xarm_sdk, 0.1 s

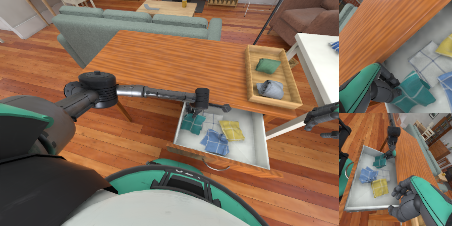R 353 -378 935, -1 -4 -100, 48 87 -4, 23, tips 15 28 124, 21 66 126, 4 66 126, -12 66 121, -27 68 110. L 429 -18 737, -24 8 -97, -97 1 24, 0, tips 15 -38 125, 22 -52 126, 4 -51 127, -13 -47 122, -28 -49 110. Base. Head 15 54. Camera 122 19 1277, 46 15 -87, 26 -97 -3
right.set_servo_cartesian([352.6, -377.8, 935.2, -178.0, 0.6, 151.1])
right.set_gripper_position(205)
right.move_thumb(15.0, 27.6, 124.4)
right.move_index(21.0, 65.9, 125.6)
right.move_middle(4.1, 65.6, 125.5)
right.move_ring(-12.2, 66.4, 121.3)
right.move_little(-27.1, 67.9, 109.5)
left.set_servo_cartesian([428.5, -18.0, 737.1, 165.9, 4.6, -91.5])
left.set_gripper_position(0)
left.move_thumb(14.9, -37.6, 125.3)
left.move_index(21.6, -51.9, 126.1)
left.move_middle(4.2, -51.2, 126.7)
left.move_ring(-12.5, -46.9, 121.7)
left.move_little(-27.7, -49.0, 109.7)
base.move(0.0, 0.0, 0.0)
head.move(15.1, 54.0)

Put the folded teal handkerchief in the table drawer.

right.set_servo_cartesian([352.6, -377.9, 935.1, -178.0, 0.6, 151.1])
right.set_gripper_position(206)
right.move_thumb(15.1, 26.9, 124.4)
right.move_index(21.0, 66.5, 125.6)
right.move_middle(4.1, 65.7, 125.1)
right.move_little(-27.2, 67.5, 109.3)
left.set_servo_cartesian([432.2, -18.5, 732.6, 167.2, 4.5, -91.3])
left.move_thumb(17.8, -63.4, 115.2)
left.move_index(19.7, -36.4, 119.9)
left.move_middle(4.2, -42.2, 121.6)
left.move_ring(-12.5, -46.8, 121.7)
base.move(0.0, -0.1, 0.0)
